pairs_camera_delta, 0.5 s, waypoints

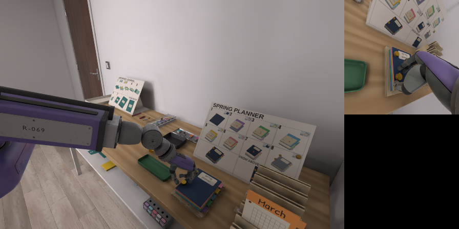R 43 249 599, 3 96 28, 97 -9 21, 32, tips 15 24 122, 23 71 124, 6 71 123, -8 32 78, -18 32 70. Base. Camera 517, 1 -92 -38

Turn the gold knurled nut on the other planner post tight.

position x=+0 y=+0 z=-3 rotation rx=+1.2 ry=-53.9 rz=-22.6 grip=+1 thumb thumb_x=+0 thumb_y=+0 thumb_z=+0 index index_x=+0 index_y=+0 index_z=+0 middle middle_x=+0 middle_y=+0 middle_z=+0 ring ring_x=+0 ring_y=+0 ring_z=+0 little little_x=+0 little_y=+0 little_z=+0 | base forward=+0 left=+0 turn_left=+0.0
